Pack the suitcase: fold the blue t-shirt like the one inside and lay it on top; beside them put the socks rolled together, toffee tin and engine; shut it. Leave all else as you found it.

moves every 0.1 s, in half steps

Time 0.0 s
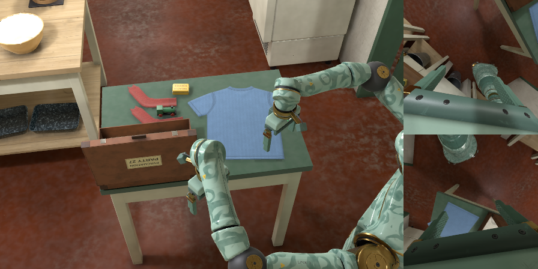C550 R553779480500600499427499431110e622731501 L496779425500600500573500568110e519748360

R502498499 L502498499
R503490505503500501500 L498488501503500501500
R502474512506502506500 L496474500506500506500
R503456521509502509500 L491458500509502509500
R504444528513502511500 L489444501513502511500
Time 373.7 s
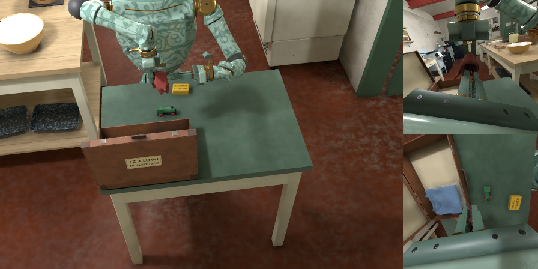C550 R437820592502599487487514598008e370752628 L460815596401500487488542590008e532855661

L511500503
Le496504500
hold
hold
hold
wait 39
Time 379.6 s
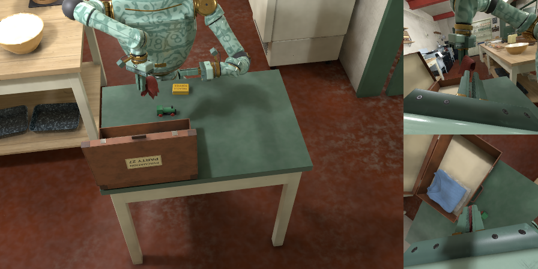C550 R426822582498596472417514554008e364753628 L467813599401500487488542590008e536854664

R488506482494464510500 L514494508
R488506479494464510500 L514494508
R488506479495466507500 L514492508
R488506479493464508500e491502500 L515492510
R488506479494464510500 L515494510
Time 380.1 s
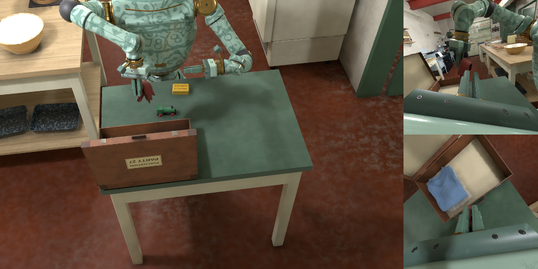C550 R423824576501594467403509523008e361754627 L471811601401500487488542590008e539853666

R491506480494464510500 L515494510
R490508478493464508500 L516492509
R490508478493464508500 L516492509
R493508479494464510500 L515492510
R492508477493466513500 L515492510
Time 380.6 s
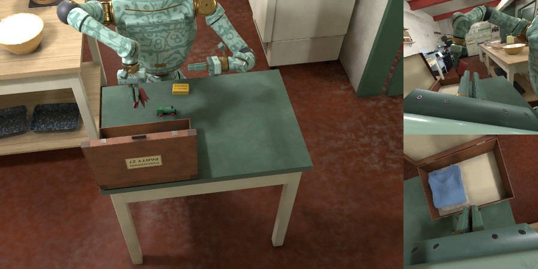C550 R421827570504592462401500489008e359757626 L476810604401500487488542590008e542852669

R492508477493468516500 L516494507
R493508474494468517500 L516494507
R493512474494468517500 L515492510
R493514474494468517500 L515494510
R494514472494468517500 L515494510
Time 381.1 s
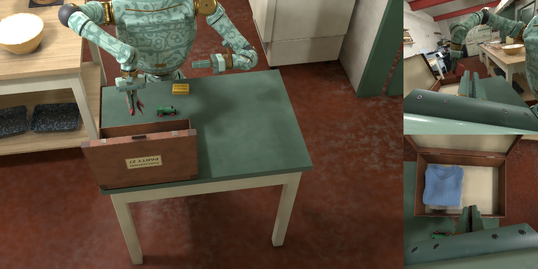C550 R419830563502591458409484461008e360759624 L480808606401500487488542590008e545851671

R495514471492468518500 L515492510
R494516469492468518500 L514492508
R494516469494468517500 L514494508
R494516469494468517500e499526485 L514494508
R494520469494468517500 L514494508
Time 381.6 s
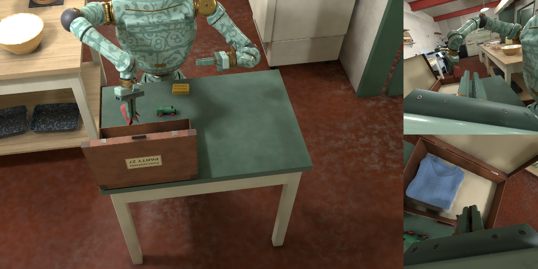C550 R418835554501588453429467438008e362763621 L484807608401500487488542590008e547850673

R495520466492470518500 L513494507
R497520465492470518500 L513494507
R498520467493468516500e502524487 L511494508
R497520465493468516500e494534485 L511494508
R495522466493470516500e500534484 L509494509
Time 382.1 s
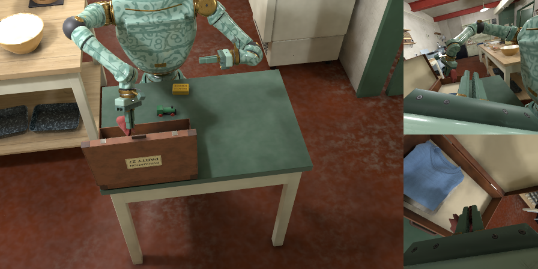C550 R417841545502585447455454424008e363770617 L487805610401500487488542590008e549848675

R497522465494470517500 L510496506
R499522464494470517500 L510496506
R500520463493470516500 L508496507
R499522464493472516500e503534489 L506496506
R499522464493472516500e502540487 L505496504
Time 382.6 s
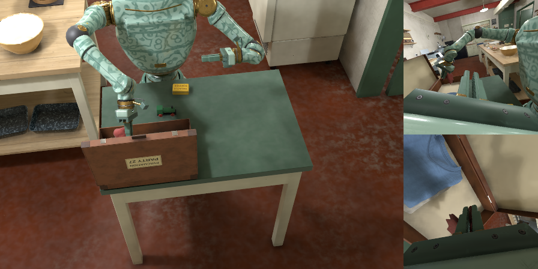C550 R416847535504582443485444418008e365778614 L490805611401500487488542590008e551848676

R499524464494472515500e504536491 L506496503
R499522464494472515500e511532492
R501520468494474515500 L505498504
R500512479496484509500
hold
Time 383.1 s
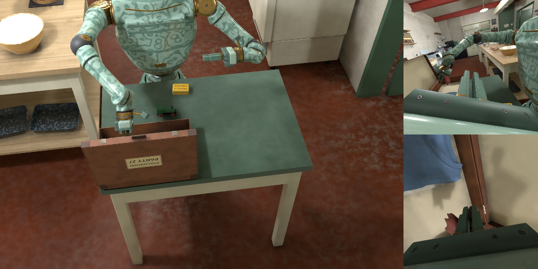C550 R416853526508580441510440420008e368787612 L491804611401500487488542590008e551847677

hold
R499498503
hold
hold
L498498501
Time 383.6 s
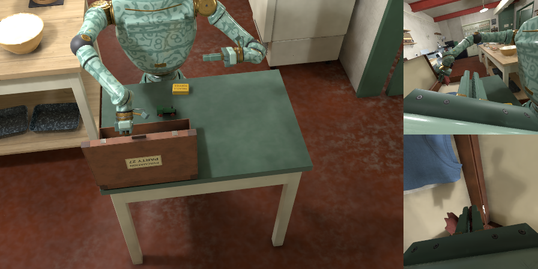C550 R416853526508580441510440421008e367787612 L491804611401500487488542590008e551847677

hold
hold
hold
hold
hold
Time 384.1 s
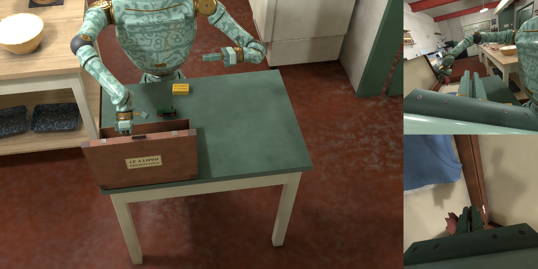C550 R416853526508580440510440421008e367787612 L491804611401500487488542590008e551847677

hold
hold
hold
hold
hold
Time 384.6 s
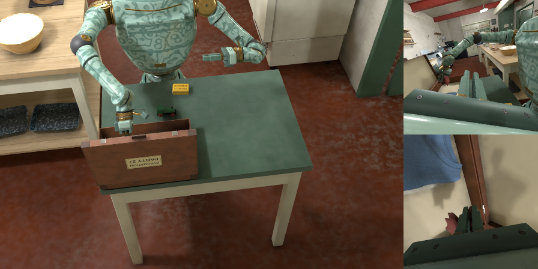C550 R416853526508580440510440421008e367787612 L491804611401500487488542590008e551847677

hold
hold
hold
hold
hold
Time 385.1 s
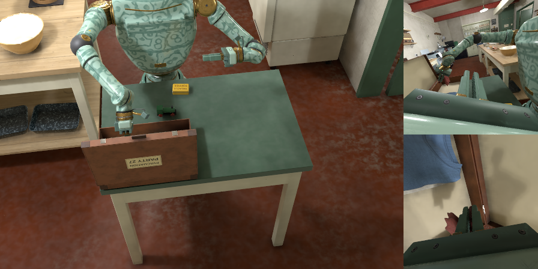C550 R416853526508580440510440421008e367787612 L491804611401500487488542590008e551847677

hold
hold
hold
hold
hold
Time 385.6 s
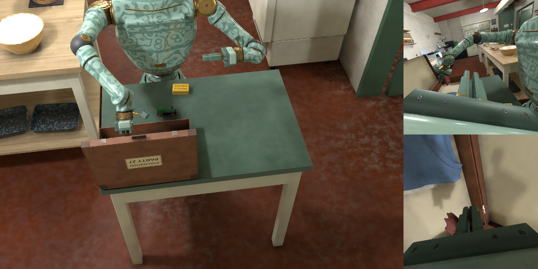C550 R416853526508580440510440421008e367787612 L491804611401500487488542590008e551847677

hold
hold
hold
R502502495
R503508489
R504512486498498501500
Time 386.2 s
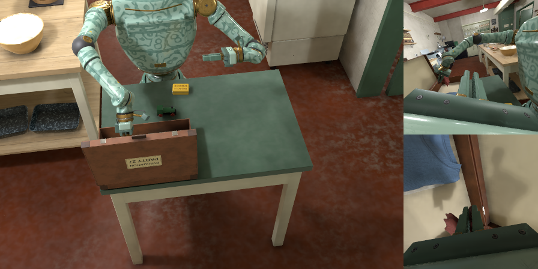C550 R416854525508580441510440421008e369788611 L491804611401500487488542590008e551847677

R501512486
R501514486
R501516486
R503516485
R502518487497500499500
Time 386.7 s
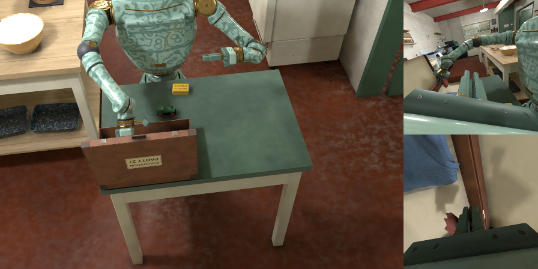C550 R417859520508580440510440421008e373794610 L491804611401500487488542590008e551847677

R502518487
R500520491
R502520495
R501522497
R500522500
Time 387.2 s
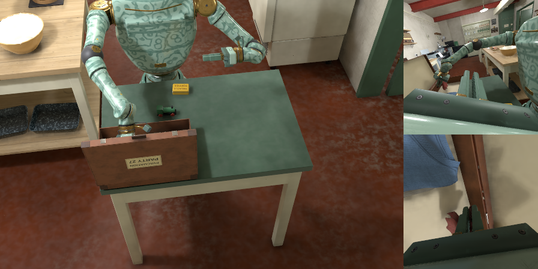C550 R417865518508579439510439422008e376799610 L491804611401500487488542590008e551847677

R499522503
R499522510503500501500
R498522517
R495522521505500502500
R495520523
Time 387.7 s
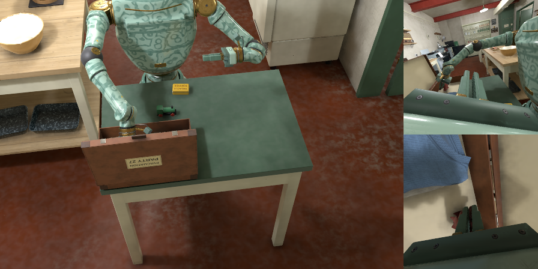C550 R416871522507581442510441420008e375801610 L491804611401500487488542590008e551847677

R496518525505498502500
R496516523
R496514523504500500500
R498512522504500500500
R497508520
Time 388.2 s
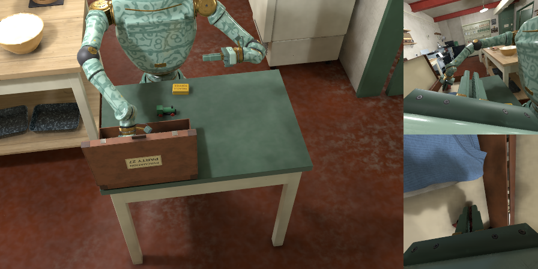C550 R416875528508583445511444418008e371800610 L491804611401500487488542590008e551847677

R497508520504500503500
R496508518
R498506517503500501500
R497504515504500500500
R498504513
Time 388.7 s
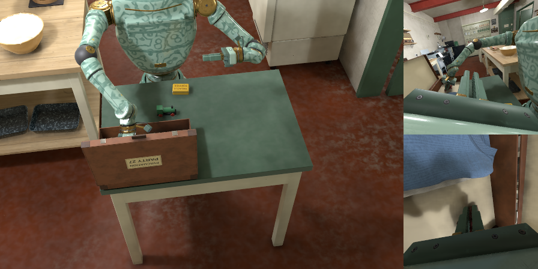C550 R415877532507585447511447416008e369799610 L491804611401500487488542590008e551847677

hold
R499500503
hold
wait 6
R501500502500498500510
R501502502500498500519
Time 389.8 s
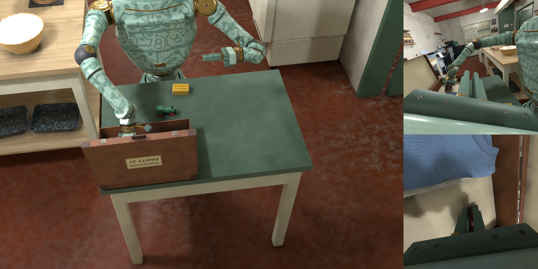C550 R415878532507585447511447416018e369799610 L491804611401500487488542590008e551847677

hold
R501498502500500500504
R504496503
R508496502
R515496503
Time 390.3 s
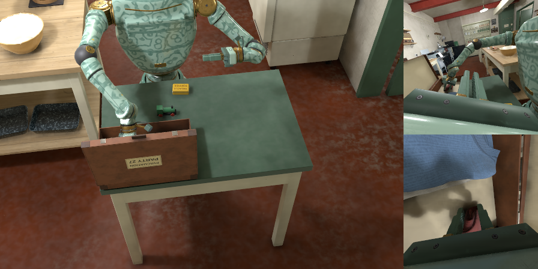C550 R416878532507585447511447416031e369799610 L491804611401500487488542590008e551847677

R523496504
R524496503
R523494504500500500503
R517488506
R511478508500500500505
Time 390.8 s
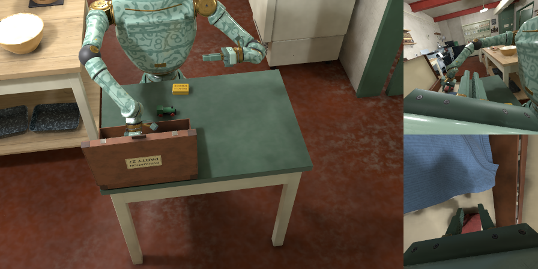C550 R422876533507585447511447416034e373799610 L491804611401500487488542590008e551847677

R506472511
R501470515503500501505
R497468520505500502500
R496464523507500501505
R493464529510500501500
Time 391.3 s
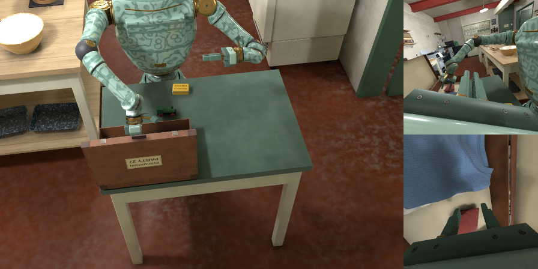C550 R422868537507586450512450414047e371792611 L491804611401500487488542590008e551847677

R491462534512500500506
R492462536510500501500
R491462537511500503507
R490464535513500502500
R490464535514500501508
